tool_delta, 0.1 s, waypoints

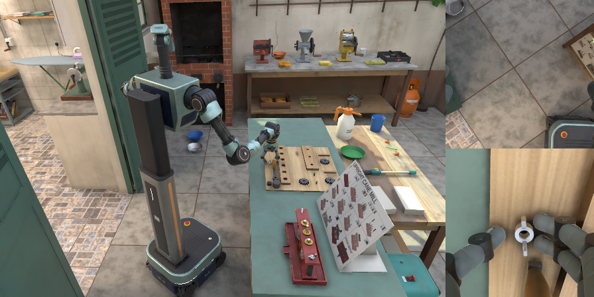R 250 1073 1531, 0 100 1, 100 0 7, 27, tips 0 -23 146, 12 21 147, -12 21 147. L -360 847 2197, 29 90 33, 76 0 -65, 126, tips 0 75 145, 12 -74 147, -12 -74 147. Base. Camera 1100, -2 53 85, 100 4 0

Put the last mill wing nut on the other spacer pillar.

R500499500500500500483t500510500i500492500m500492500 L500500500 B500500500
